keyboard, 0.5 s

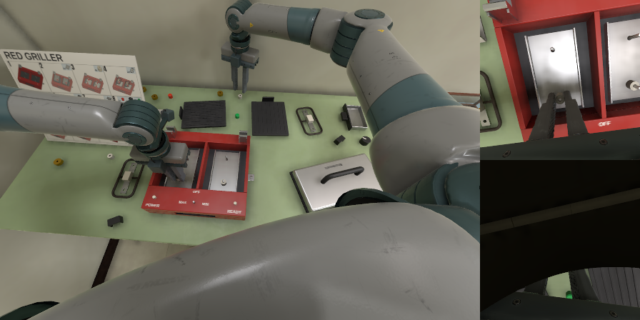R 1 536 644, 0 100 0, 90 0 -43, 30. L -197 541 239, 0 100 0, 100 0 -8, 17. Base. Camera 588, 0 87 48, 100 0 0

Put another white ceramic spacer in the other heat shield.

L> f5 x8
